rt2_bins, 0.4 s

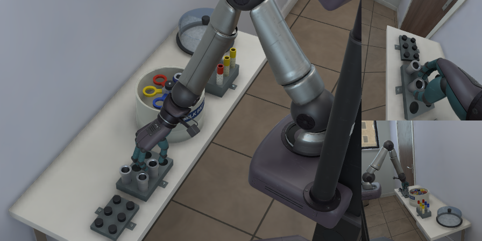R 418 216 82, 0 0 -100, 45 89 0, 36, tips 15 21 124, 23 72 125, 7 72 125, -10 40 66, -21 39 60. Base. Camera -320 1060 1365, 43 -56 -71, -80 -60 0

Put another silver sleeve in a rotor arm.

0 128 128 127 128 128 128 179 128 127 128 128 124 128 128 126 128 128 128 128 128 128 128 128 128 128
